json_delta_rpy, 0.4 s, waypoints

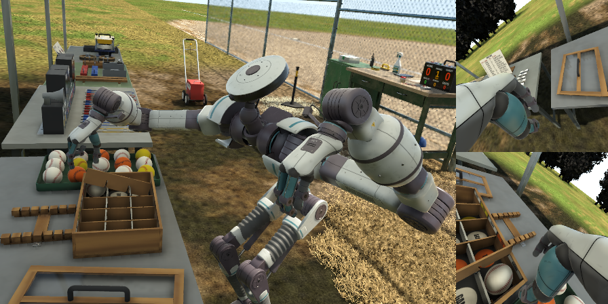R 734 -277 141, 0 1 -100, 98 19 0, 50, tips 21 9 153, 21 106 154, 9 54 93. L 531 595 343, 0 1 -100, -99 -14 0, 15, tips 21 -40 153, 34 -75 155, 9 -76 155. Base. Camera 1147 1117 756, -58 -73 -36, -80 59 10

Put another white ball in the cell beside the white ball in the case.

{"right": {"position": {"x": 78.6, "y": -131.2, "z": -13.5}, "rotation": {"roll": -0.2, "pitch": -0.2, "yaw": -7.3}, "thumb": {"thumb_x": 0.0, "thumb_y": -0.8, "thumb_z": 0.0}, "index": {"index_x": 0.0, "index_y": -0.4, "index_z": 0.0}, "middle": {"middle_x": 0.0, "middle_y": 0.1, "middle_z": -0.3}}, "left": {"position": {"x": 0.3, "y": -0.4, "z": 0.1}}}
